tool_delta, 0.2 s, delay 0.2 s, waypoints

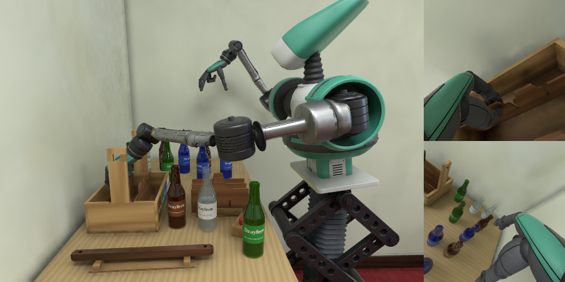R 8 38 1354, 0 100 0, -100 0 -3, 96, tips 15 -12 123, 23 106 124, 6 106 125, -10 40 66, -21 39 60. L -315 356 889, -4 100 5, 99 4 9, 3, tips 15 -36 124, 23 -54 126, 7 -55 126, -11 -43 56, -22 -42 51. Base. Camera 1238, 0 21 98, 100 1 0

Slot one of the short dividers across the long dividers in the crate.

R499500500500500500500t500500500i499500500m499500500r500500500l500500500 L503505473500500500513t500505500i500491500m500493500r500502506l500501504 B500500500
